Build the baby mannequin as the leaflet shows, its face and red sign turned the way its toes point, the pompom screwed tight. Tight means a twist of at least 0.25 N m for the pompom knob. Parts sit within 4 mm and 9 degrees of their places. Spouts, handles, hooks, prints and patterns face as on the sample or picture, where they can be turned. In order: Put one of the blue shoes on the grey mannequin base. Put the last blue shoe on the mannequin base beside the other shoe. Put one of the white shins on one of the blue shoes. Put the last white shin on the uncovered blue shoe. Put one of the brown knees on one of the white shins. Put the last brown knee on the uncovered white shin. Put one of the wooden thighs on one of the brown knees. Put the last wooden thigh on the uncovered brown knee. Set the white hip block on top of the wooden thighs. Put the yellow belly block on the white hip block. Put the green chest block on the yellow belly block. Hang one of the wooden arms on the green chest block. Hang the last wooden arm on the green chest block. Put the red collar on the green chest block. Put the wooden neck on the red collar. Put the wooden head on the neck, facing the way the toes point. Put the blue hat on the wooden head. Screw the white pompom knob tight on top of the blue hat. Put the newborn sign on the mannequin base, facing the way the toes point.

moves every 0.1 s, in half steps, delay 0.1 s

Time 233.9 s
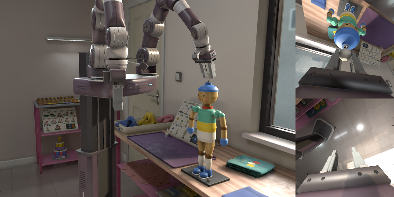C509 R473544468500600500519500402045e459430507 L575523577531591527433501575035e520426600

L497510505
L499512502
L499510502
L499510502
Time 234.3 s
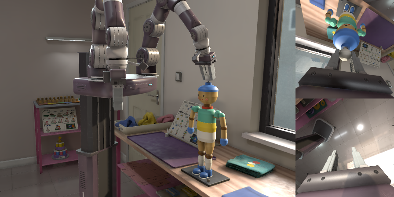C509 R473544468500600500519500402045e459430507 L575525577531591527433500575035e521427598

L497508505
hold
L499502504
hold
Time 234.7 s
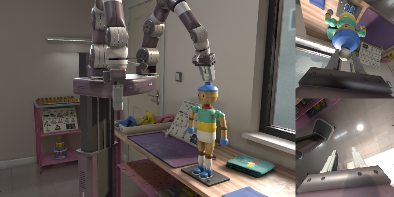C509 R472544468500600500519500402045e459430507 L575526577531591527433501575035e521427598

hold
L499502502500508500500
L499502502500524500500
L501502502500536500500
L501502502500540500500
